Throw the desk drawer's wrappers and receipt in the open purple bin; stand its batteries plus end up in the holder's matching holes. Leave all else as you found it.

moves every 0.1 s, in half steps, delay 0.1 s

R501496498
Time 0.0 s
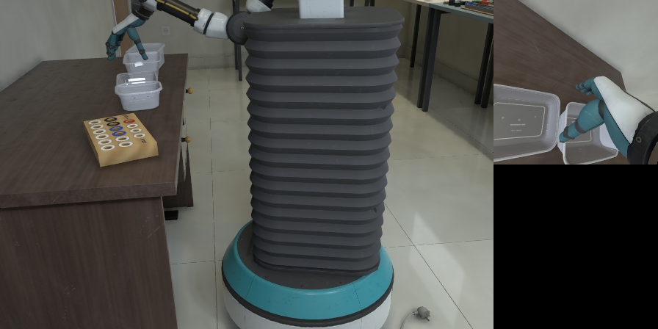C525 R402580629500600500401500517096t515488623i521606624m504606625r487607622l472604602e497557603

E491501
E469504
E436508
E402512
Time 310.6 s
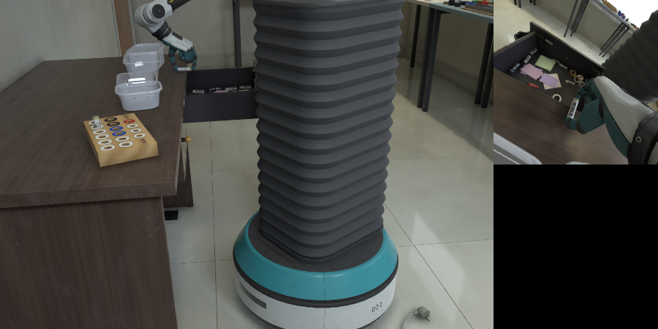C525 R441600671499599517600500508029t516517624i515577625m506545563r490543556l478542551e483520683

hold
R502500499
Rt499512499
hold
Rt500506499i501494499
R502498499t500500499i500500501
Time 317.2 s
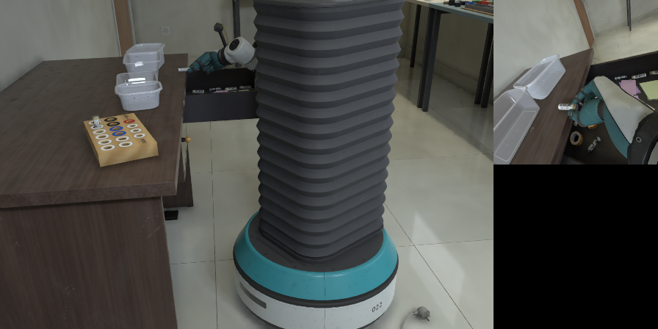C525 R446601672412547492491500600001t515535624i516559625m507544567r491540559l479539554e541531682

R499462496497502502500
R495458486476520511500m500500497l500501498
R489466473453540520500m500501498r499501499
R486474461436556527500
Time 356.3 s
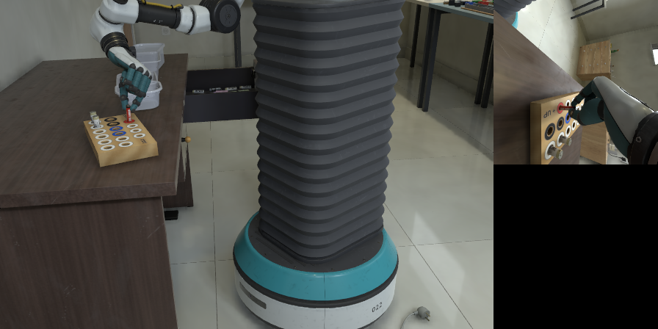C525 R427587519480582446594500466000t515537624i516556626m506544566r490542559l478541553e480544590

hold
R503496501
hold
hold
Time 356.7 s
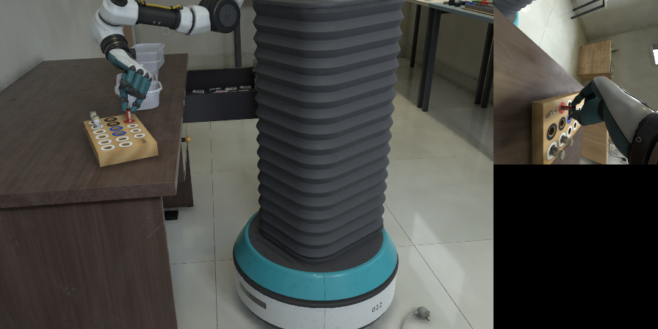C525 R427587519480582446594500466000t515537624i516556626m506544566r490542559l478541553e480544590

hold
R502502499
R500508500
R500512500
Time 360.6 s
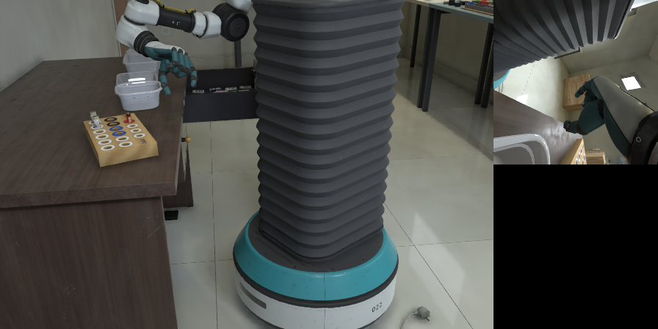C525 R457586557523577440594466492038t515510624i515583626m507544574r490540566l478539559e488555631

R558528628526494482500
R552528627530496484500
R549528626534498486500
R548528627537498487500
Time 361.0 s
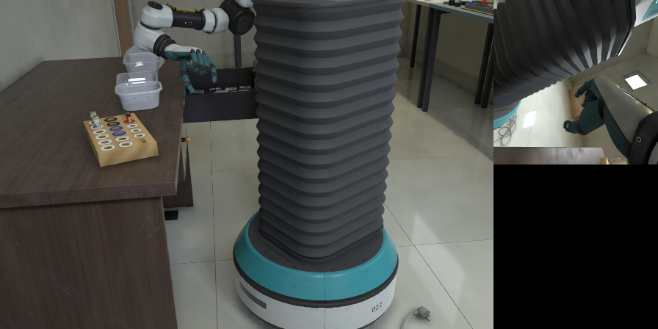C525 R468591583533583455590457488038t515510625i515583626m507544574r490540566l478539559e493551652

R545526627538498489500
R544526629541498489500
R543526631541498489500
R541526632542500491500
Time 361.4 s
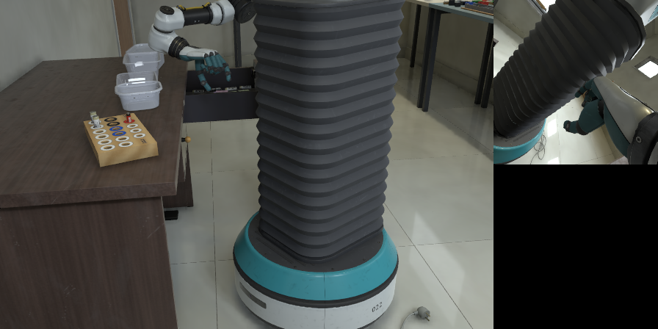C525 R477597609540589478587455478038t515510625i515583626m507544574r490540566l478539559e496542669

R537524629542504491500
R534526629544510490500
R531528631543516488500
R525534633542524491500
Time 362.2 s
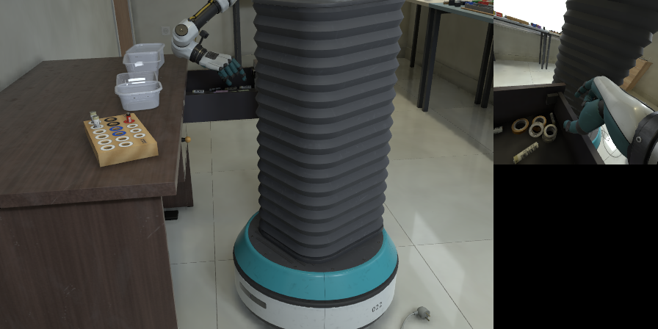C525 R488613664552585512565471430038t515510625i515583626m507544574r490540566l478539559e497524687

R492566588532562519500
R490562567529560521500
R491554554523554520500
R491540537517542518500
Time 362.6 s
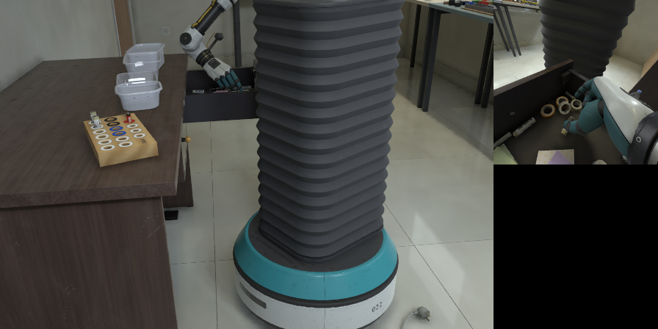C525 R486625678547588510537491407038t515510625i515583626m507544574r490540566l478539559e499523688

R495526525512530511500
R497514514507520507500
R498504504
hold
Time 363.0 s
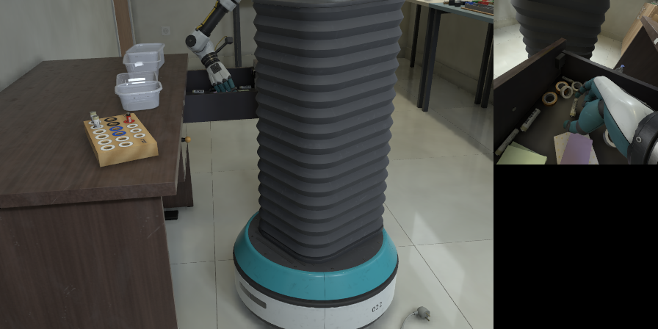C525 R485631683542590507518499402038t515510625i515583626m507544574r490540566l478539559e500523688

hold
R501496497
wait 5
R498496494
hold
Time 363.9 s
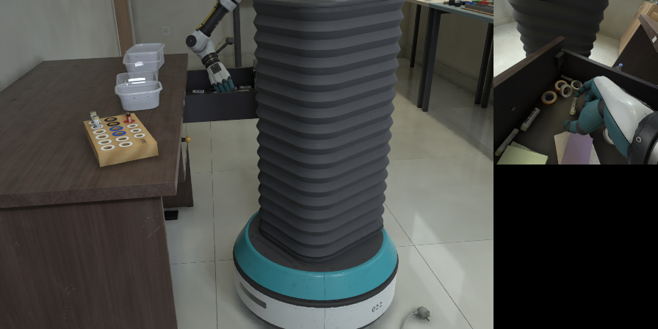C525 R485631683542591507519499402038t515510625i515583626m507544574r490540566l478539559e500523688

hold
hold
R498488501513502491500
R493480504528506481500
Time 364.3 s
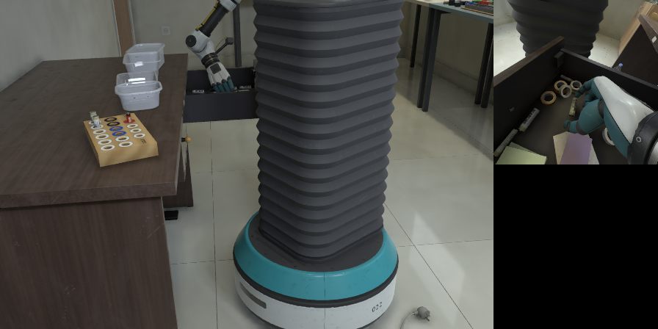C525 R485630683543590509518501402038t515510625i515583626m507544574r490540566l478539559e500523688

R488472508546510471500
R488468511561516468500
R492470510575522471500
R495474511584528477500
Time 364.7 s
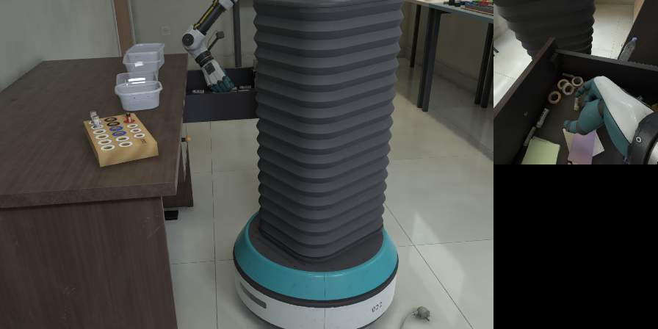C525 R483624686564567538511541409038t515510625i515583626m507544574r490540566l478539559e499522689

R498482508586534488500
R496486505587536496500
R498488504587540506500
R498490501586542516500
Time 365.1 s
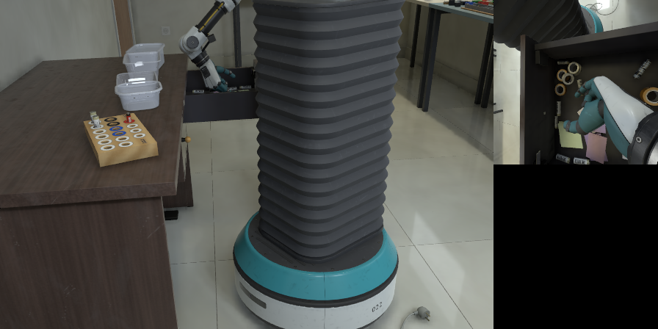C525 R483621688575543551495580440038t515510625i515583626m507544574r490540566l478539559e502525688

R498494501583544526500
R499500498578546534500
R498502497574548542500
R499506496571550548500
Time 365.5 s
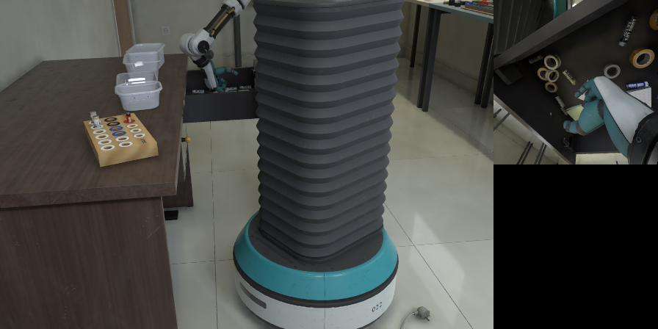C525 R483621688583534544462592501038t515510625i515583626m507544574r490540566l478539559e508528687

R499506496566550554500
R500508493559552559500
R502508492553554563500
R503508491546556568500
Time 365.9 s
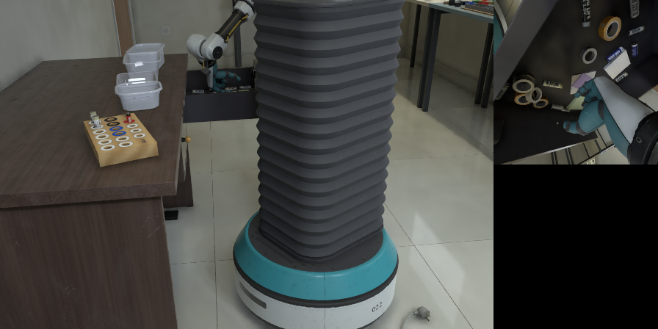C525 R483624687579552531440562551038t515510625i515583626m507544574r490540566l478539559e517532685

R503508491540556570500
R505508489534558571500
R507510488528558570500
R507508486523556566500
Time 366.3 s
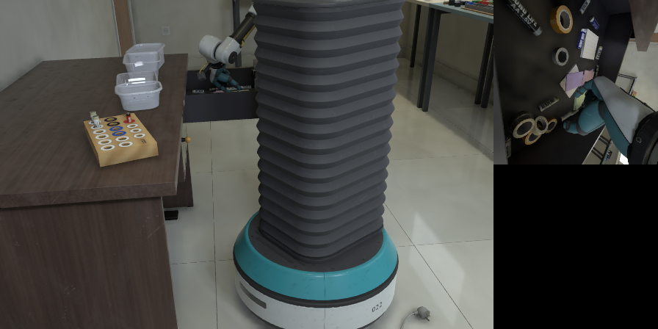C525 R483627685560577520444523580038t515510625i515583626m507544574r490540566l478539559e527534683

R508508487515548558500
R507506488510542547500
R506506491505532533500
R504504492503522522500
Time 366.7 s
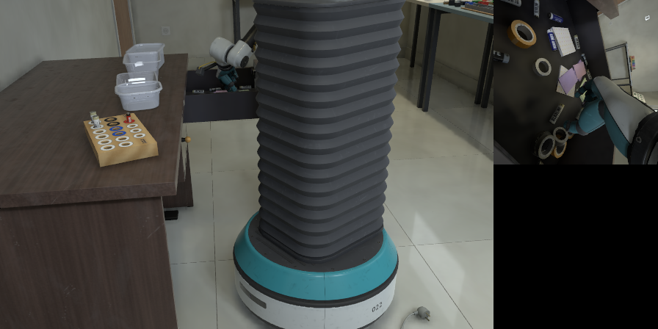C525 R484629682537592512466502594038t515510625i515583626m507544574r490540566l478539559e534536680

R502502496501512512500
R501498497501504504500
hold
hold
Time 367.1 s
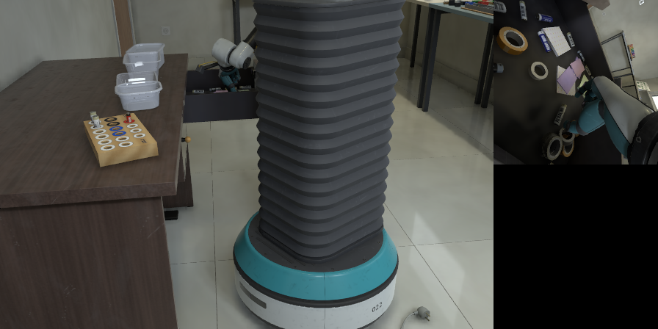C525 R484630682533594511470499595038t515510625i515583626m507544574r490540566l478539559e535536679

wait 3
R504502495498504504500
R507510488497508509500
R510520486496510512500
R509526484496510512500
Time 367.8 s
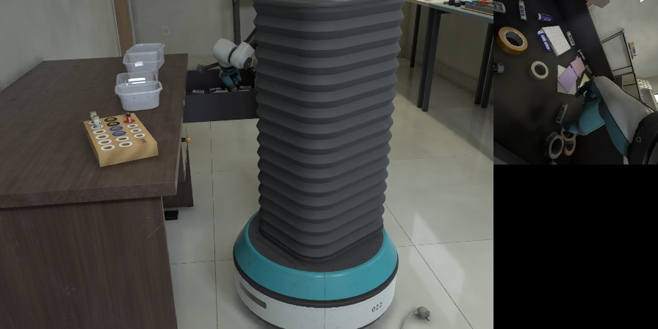C525 R485631681529595508473500596038t515510625i515583626m507544574r490540566l478539559e537537678

R507528488
R503526491498504504500
R501520494
R501512497
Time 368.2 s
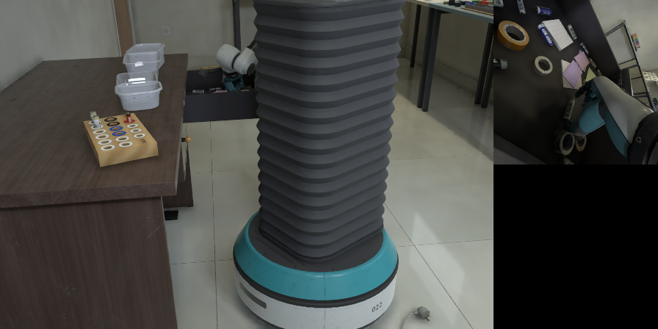C525 R486637679525597505478501597038t515510625i515583626m507544574r490540566l478539559e539540674

R499504498
Ri500501500
hold
hold
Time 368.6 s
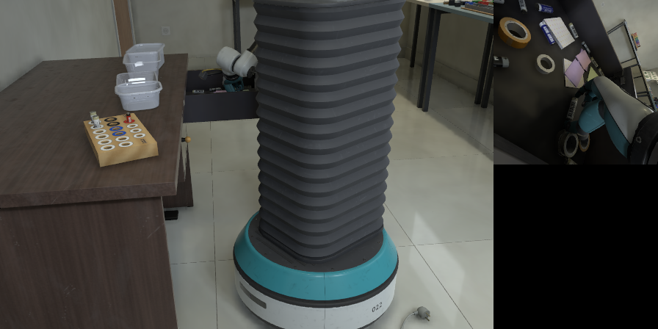C525 R485638679525597506478500597037t514511624i514582625m507544574r490540566l478539559e539541673

Rt501505500i501495500
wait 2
Ri501495500
Rt501504500
Rt501504500i501500500
Rt501504500
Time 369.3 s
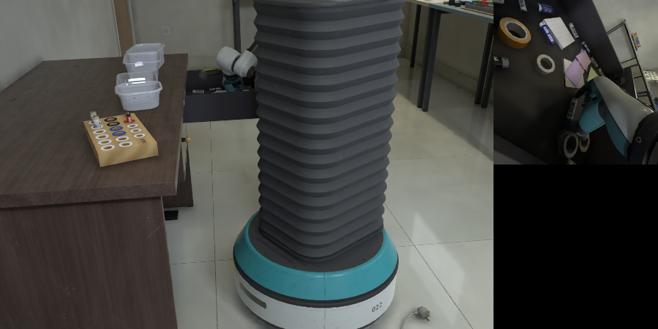C525 R485638679525597505478500597034t514514624i514583625m507544574r490540566l478539559e538540673

Rt501504500
Rt501504500
Rt501504500
hold
Rt501502500i501497500
Rt501507499i501492500m500500498r500500499l501501499
Rt501511499i501488500m500500497r500500497l501501497
Rt502512499i502487499m500500497
Rt501510499i502487499m500500497r500500497l501500497
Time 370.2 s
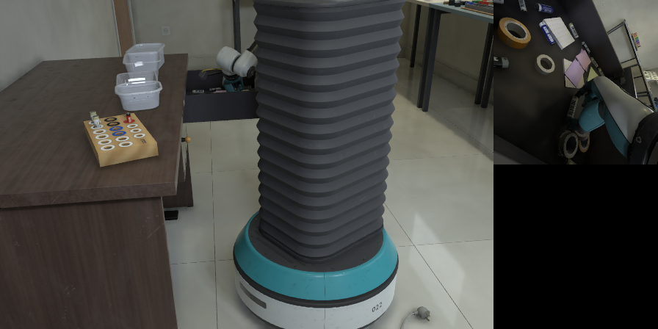C525 R485638679525597506477500597028t515519624i514579625m507544571r490540563l479540556e538540673

Rt501510499i502487499m500500497r500500497
Rm500500497l500500498
Rt501510498i501487498m500500497r500500497l500500498
R501500497t501511498m500500497l500500498
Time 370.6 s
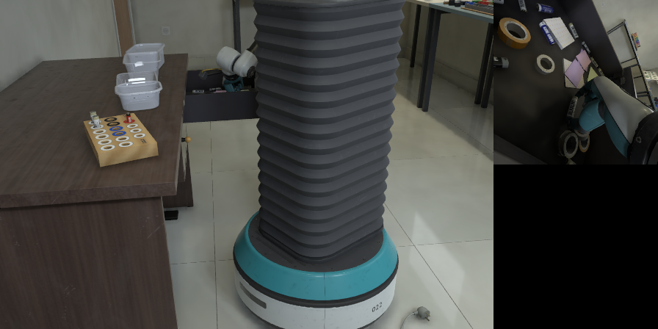C525 R485638679525597506478500597027t514519624i514579625m507544567r490540560l479539554e538540674

R502486496m500500497r500501497l500501498
R501468497501498497500
R492450498500482486500i502488499m500501497l500501499
R480442499499462470500r500501499l500501499
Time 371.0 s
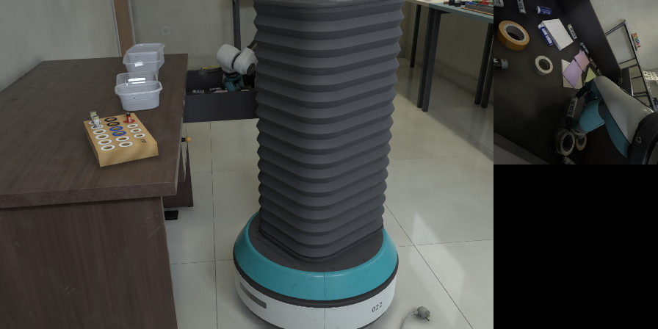C525 R485632679530595507471502596028t515519624i515579625m507545564r490541557l479541552e538538677

R473448496493444451500
R475458495491434441500
R478466493487428434500r499501499
R483470492484428434500
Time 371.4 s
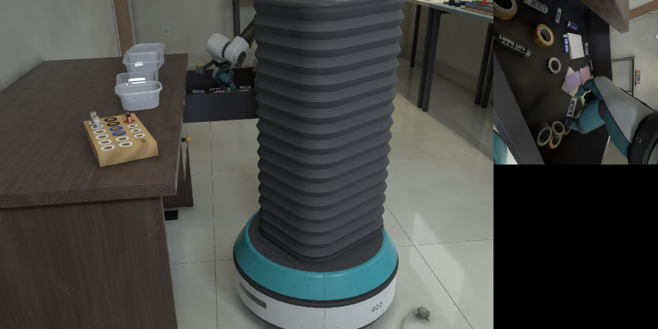C525 R481624679558578521438526574028t515519624i515579625m507545563r490542556l478541551e530534682

R484472491479426434500
R484472491476426436500
R487474492473426436500
R487472492472426437500
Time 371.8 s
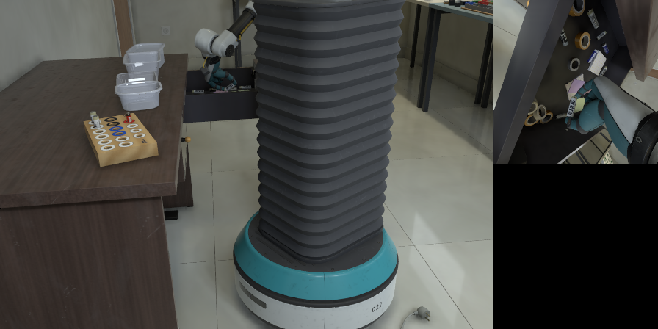C525 R479618678572555543431565533028t515519624i515579625m507545563r490542556l478541551e521532685

R487472492470428438500
R487472492466428439500
R487472492463428438500
R487472492462428441500
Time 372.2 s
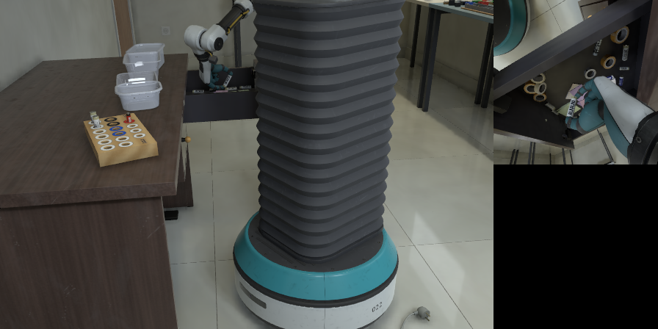C525 R477613678566540564454588492028t515519624i515579625m507545563r490542556l478541551e512529687

R486470493459428443500
R484468494456426443500
R477468494455426444500
R474468494454428447500
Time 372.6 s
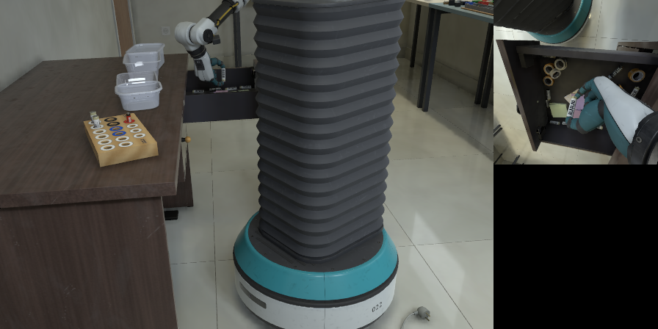C525 R472607678541541581509587452028t515519624i515579625m507545563r490542556l478541551e504526688

R468468493452430450500
R464466493450428452500
R458464492450428454500
R454462493448428456500
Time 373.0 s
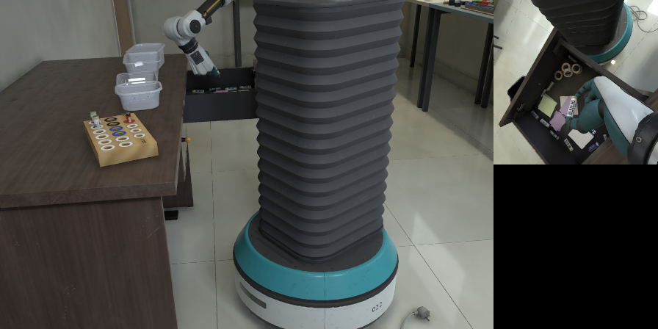C525 R464602677517558579559558444028t515519624i515579625m507545563r490542556l478541551e496521688

R448460492445428458500
R447462493444430461500
R444462492442430464500
R441464492443430469500
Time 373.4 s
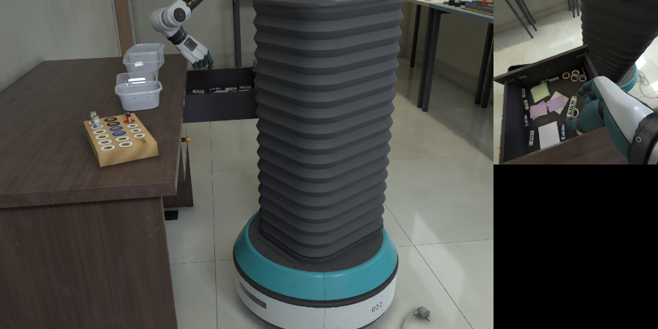C525 R454596675504580560589524462028t515519624i515579625m507545563r490542556l478541551e486513688

R440468490442432474500
R443474488441436477500
R452488489450446483500
R466504492462460490500
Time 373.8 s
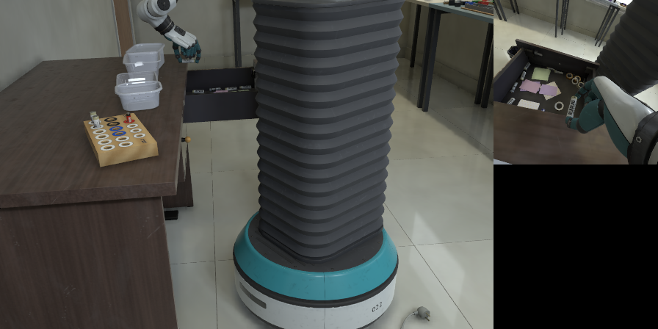C525 R442593672499596526600502499028t515519624i515579625m507545563r490542556l478541551e479508687

R481520496479476495500t502511498
R494528499
R501528497
R503522498501500502500
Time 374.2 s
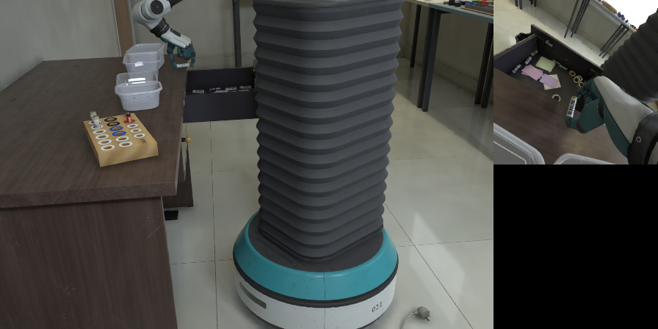C525 R440598671499599517600499509028t516519624i515579625m507545563r490542556l478541551e482518683

R501514497
R502508499
R502504499
R502500499
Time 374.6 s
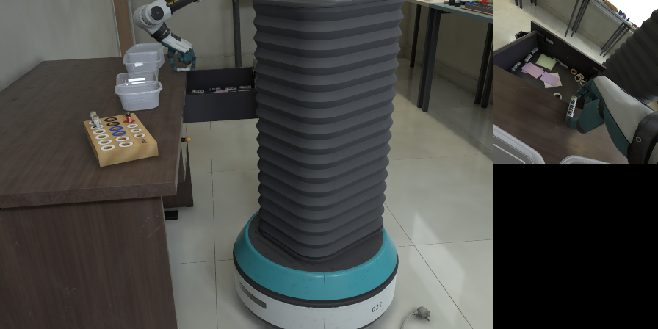C525 R440600671498599517600500509028t516519624i515579625m507545563r490542556l478541551e483522682

hold
hold
Rt500505500i500494500
R502498499t500499500i500499500
R502496499t500498500i500502500
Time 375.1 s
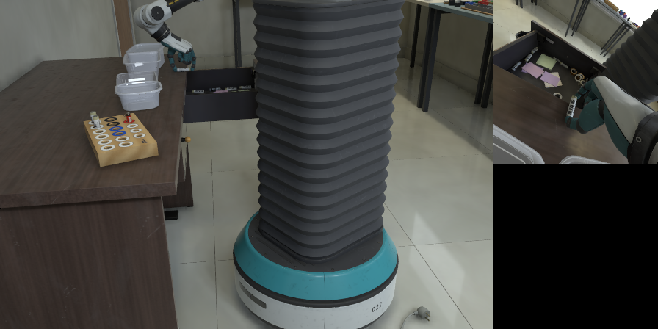C525 R440600671498599517600500509028t516519624i515580626m507545563r490542556l478541551e484522682

R502494499t500496500i500503500
R502490499i500503500
R502484499t500496500i500501500m500500501r500500501l500500501
R502476499m500499505r500499502
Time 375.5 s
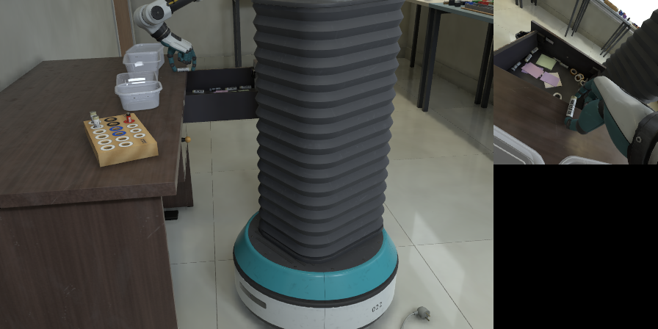C525 R440599671498599517600500509034t516515624i515583626m507545563r490542557l478541551e483520683

R502468499t499497500m500499506r500498506l501498505
R502462499m500500506r500499504l500499503
R504462502503500501500m500500506l501498504
R515470514514490503500m500500505r500500502l501499503
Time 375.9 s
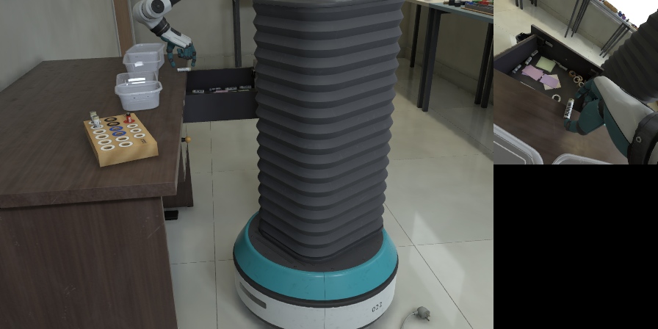C525 R440593671498598518600500509036t515512624i515582626m507544571r490541561l478540556e479510687

R525480529529480507500l501499503
R523498538537468516500r500500502
R511510538540460526500r500500502l500500502
R503516529534456532500r500500502
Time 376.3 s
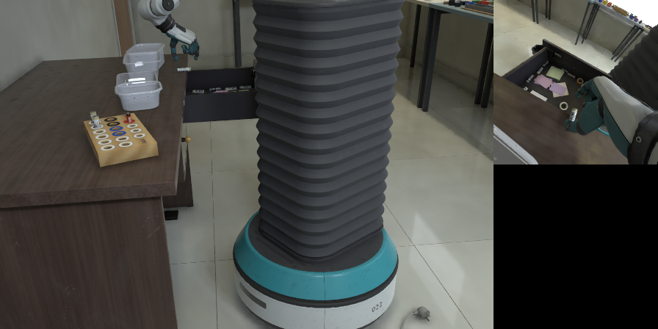C525 R443592678484592537596506528036t515512624i515582626m507544574r490541564l479539559e484509689

R499512523530454537500
R498504516525452541500
R500498510525450544500
R501494502522448543500
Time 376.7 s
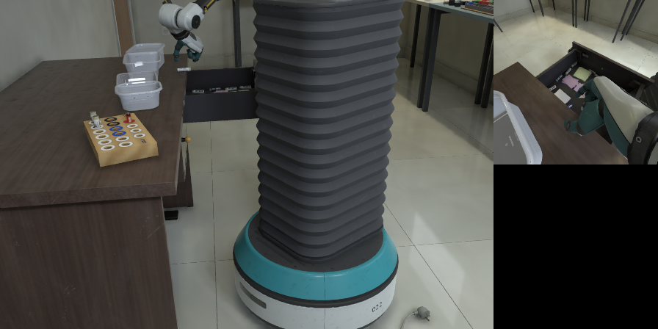C525 R441594682454578542582519554036t515512624i515582626m507544574r490541565l479539560e501520690

R505494497521446541500
R508494490521440539500
R512496482524434535500
R519502475528432527500
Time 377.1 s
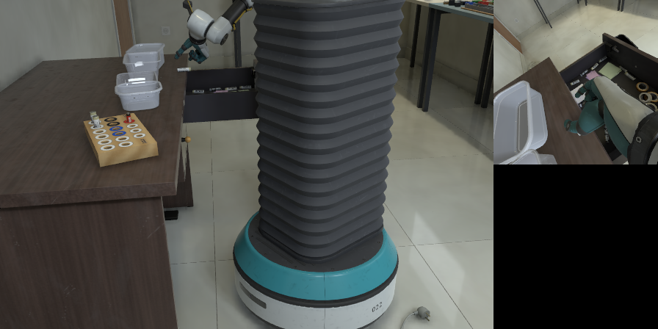C525 R441592681423557528550528582036t515512624i515582626m507544574r490541565l479539560e523527689

R523506470532432519500
R527512469533440509500
R528518474533448502500
R525518480528460498500
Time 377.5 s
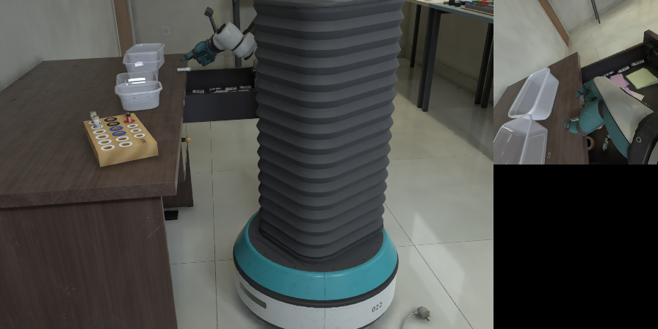C525 R445594674411545500505510599036t515512624i515582626m507544574r490541565l479539560e538528686

R518514488519472497500
R510508490512484497500
hold
hold
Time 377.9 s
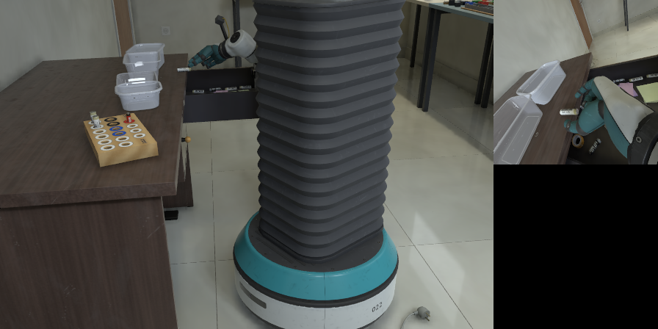C525 R448597672412547493492500600036t515512624i515582626m507544574r490541565l479539560e541527685

hold
hold
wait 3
R493504500501488502500t500512501i500488500
R485512503501478502500
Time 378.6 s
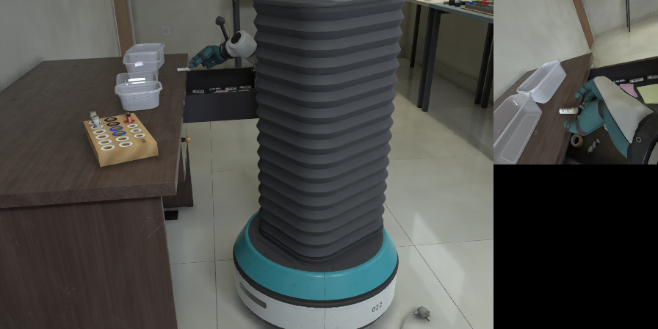C525 R447597672412547489487499599027t515518625i515576626m507544574r490541565l479539560e541527686

R485518506501480502500t500511500i500487500
R489518502500488500500t500504500
R494516499t500504500
R498512497t500501499i500496499
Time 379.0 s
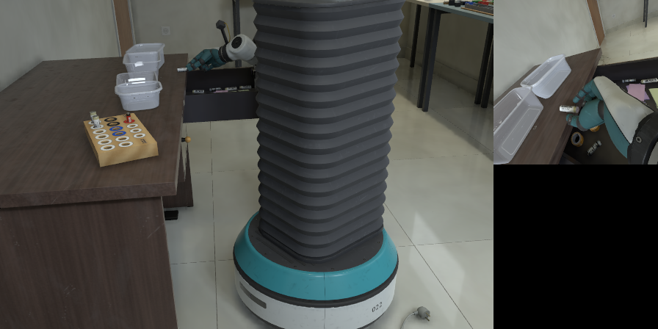C525 R445601673413546482479499598016t515525625i515567626m507544574r490541565l479539560e538526687

Rt500506498i501493498m500500499r500500499l500501499
Rt500502500i500499500m499500501r500499501l500501500
Ri500502501
Rr500500501l501500500
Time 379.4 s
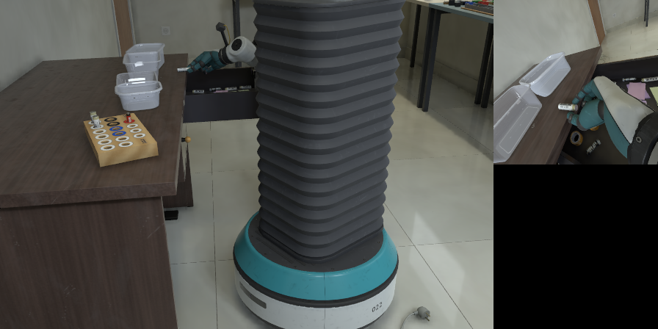C525 R445602673413546482480499598011t515528625i515565626m506544575r490540566l479539559e538527686

hold
Rt500505500i500495500
Rt500506500
Rt500506500i500494500
Rt500505500i501494500
Rt500501499i500498499
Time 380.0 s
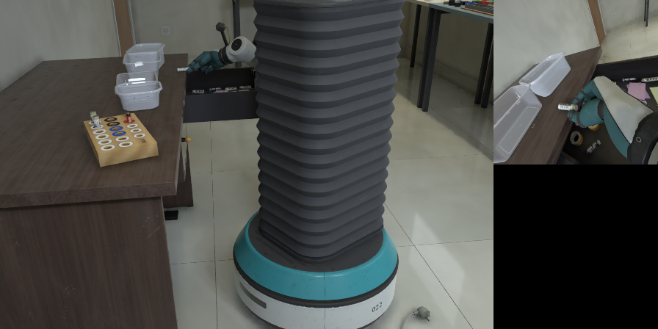C525 R445602673413546482480499598004t515533625i516560626m506544575r490540566l479539559e538527686

Rt500505498i501494498m500500499r500500499
Rt501510496i502491496m500500497r500500497l500500497
Rt501512496i502489496
Rm500500497r500500497
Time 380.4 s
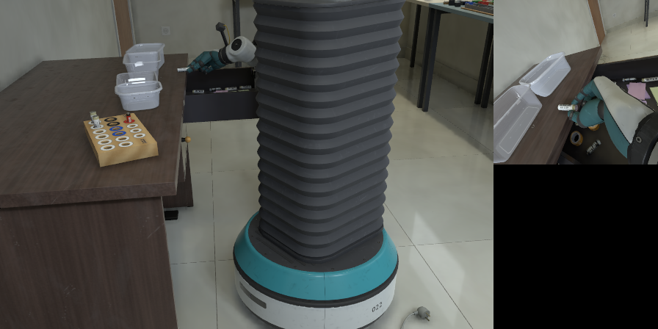C525 R445602673413547482480499598002t515534624i516558625m506544573r490540564l479540558e538527686

Rm500500497r500500497l501501498
Rm500500497l501501498
Rm500500497r500500497l500501498
hold
R499494498t502511497m500500497r500501497l500500498
